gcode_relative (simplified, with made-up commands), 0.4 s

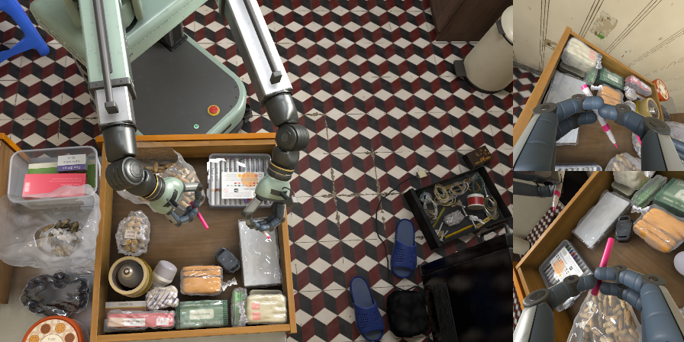R 553 -374 152, 48 33 -81, 9 -94 -33, 0, tips 0 -11 129, 12 3 129, -12 8 131. L 706 -314 182, 28 -73 -62, -55 -66 52, 0, tips 0 8 129, 12 -2 128, -12 -8 131. Camera 813 -568 1268, -18 31 -93, 75 66 8

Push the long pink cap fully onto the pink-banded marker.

T1 G91 G1 X10.7 Y37.5 Z25.8 A10.2 B-4.1 C7.0 S0.0
T2 M100 (middle) 0.0 1.0 -0.5
